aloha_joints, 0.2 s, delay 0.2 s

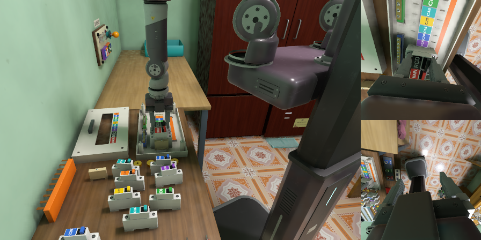R joints -8 9 8 115 0 48 8, 388 -144 371, 0 0 -100, 0 -100 0, 94. L joints 44 30 56 93 10 1 105, 257 380 72, -1 -1 -100, -34 -94 1, 44. Torso joints 830. Base. Camera -372 630 502, 75 -40 -52, -46 -89 2
[0.774, 0.519, 0.986, 1.629, 0.177, 0.021, 1.839, 0.47, -0.134, 0.163, 0.140, 2.006, 0.000, 0.833, 0.134, 1.00, 0.830, 0.000, 0.000, 0.000]

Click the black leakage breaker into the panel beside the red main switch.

[0.773, 0.537, 1.030, 1.568, 0.189, 0.021, 1.827, 0.37, -0.137, 0.165, 0.139, 2.001, -0.001, 0.838, 0.138, 1.00, 0.829, 0.000, 0.000, 0.000]
